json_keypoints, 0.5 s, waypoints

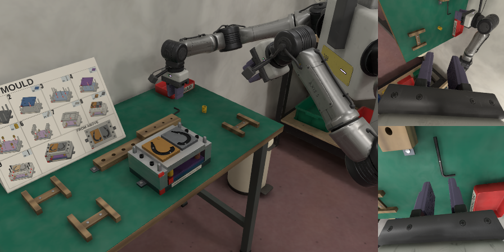R 643 -138 93, 0 0 -100, 65 -76 0, 27. L 465 197 329, 31 -64 -71, 30 -64 71, 28. Base. Camera 788 1054 754, -14 -82 -56, -99 16 1
{"right": {"points": [643.5, -138.4, 213.0, 627.7, -120.2, 93.1, 658.6, -156.2, 92.9]}, "left": {"points": [427.9, 273.7, 414.2, 471.8, 181.9, 346.1, 457.3, 212.8, 312.2]}, "base": [0.0, 0.0, 0.000]}

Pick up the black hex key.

{"right": {"points": [643.3, -138.7, 195.5, 627.4, -120.5, 75.6, 658.3, -156.5, 75.4]}, "left": {"points": [427.9, 272.9, 397.8, 471.1, 181.7, 328.5, 456.7, 213.1, 295.0]}, "base": [-0.4, 0.4, 0.000]}
